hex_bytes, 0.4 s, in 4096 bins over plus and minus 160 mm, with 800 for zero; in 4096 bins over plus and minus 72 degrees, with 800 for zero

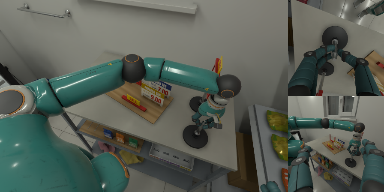R 165 317 16, -26 7 96, 96 -8 27, 126, tips 0 -75 146, 12 74 147, -12 74 147. L 252 543 308, -1 100 2, -100 -1 9, 5, tips 0 11 144, 12 -11 146, -12 -11 146. Base. Camera 1487, 1 76 65, 100 -1 0

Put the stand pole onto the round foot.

80080080080080080000080080080080080080080080080081A7ED80880A8062FFE5280085A80F8007A880C8007A8810800800800
